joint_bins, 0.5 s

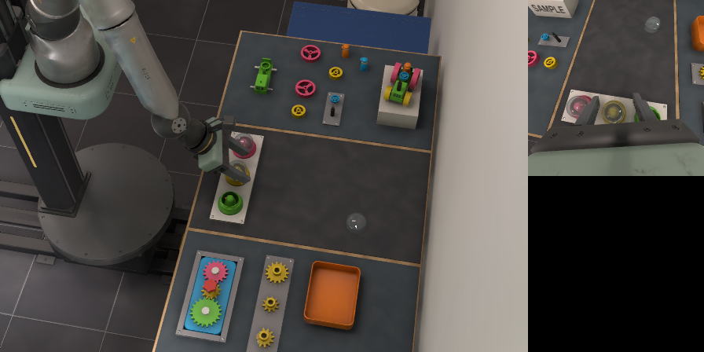R joints 41 30 6 126 -86 -25 -138, 500 -204 66, 60 14 -79, 24 -97 0, 60. Torso joints 495. Base. Camera 758 -1122 1514, -12 52 -84, 98 19 -2

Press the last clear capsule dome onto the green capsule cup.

98 157 113 57 59 125 224 154 128 128 128 128
